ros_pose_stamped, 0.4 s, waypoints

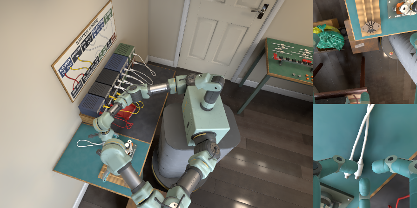R 577 21 36, 0 0 -100, -28 -96 0, 25, tips 0 -20 132, 18 10 133, -18 10 133. L 458 283 310, 0 0 -100, 0 -100 0, 142, tips 0 82 147, 71 -41 147, -71 -41 147. Base. Camera 353 513 1190, -7 -56 -83, -100 5 5
right_pose: {position: {x: 0.5772, y: 0.0211, z: 0.0358}, orientation: {x: 0.990, y: -0.143, z: -0.002, w: 0.002}}
right_gripper: {position: 0.0246}
right_thumb: {thumb_x: 0.0000, thumb_y: -0.0202, thumb_z: 0.1324}
right_index: {index_x: 0.0179, index_y: 0.0101, index_z: 0.1327}
right_middle: {middle_x: -0.0175, middle_y: 0.0098, middle_z: 0.1327}
left_pose: {position: {x: 0.4582, y: 0.2826, z: 0.3096}, orientation: {x: 1.000, y: 0.000, z: -0.001, w: 0.001}}
left_gripper: {position: 0.1421}
left_thumb: {thumb_x: 0.0000, thumb_y: 0.0820, thumb_z: 0.1466}
left_index: {index_x: 0.0711, index_y: -0.0410, index_z: 0.1465}
left_middle: {middle_x: -0.0711, middle_y: -0.0410, middle_z: 0.1465}
base: {forward: 0.0000, left: 0.0000, turn_left: 0.000}

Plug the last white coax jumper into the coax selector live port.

right_pose: {position: {x: 0.5773, y: 0.0179, z: 0.0043}, orientation: {x: 0.995, y: -0.096, z: -0.001, w: 0.000}}
right_gripper: {position: 0.0242}
right_thumb: {thumb_x: 0.0000, thumb_y: -0.0208, thumb_z: 0.1327}
right_index: {index_x: 0.0180, index_y: 0.0104, index_z: 0.1329}
right_middle: {middle_x: -0.0171, middle_y: 0.0096, middle_z: 0.1325}
left_pose: {position: {x: 0.4580, y: 0.2821, z: 0.3100}, orientation: {x: 1.000, y: 0.001, z: -0.001, w: 0.001}}
base: {forward: 0.0001, left: -0.0001, turn_left: 0.001}
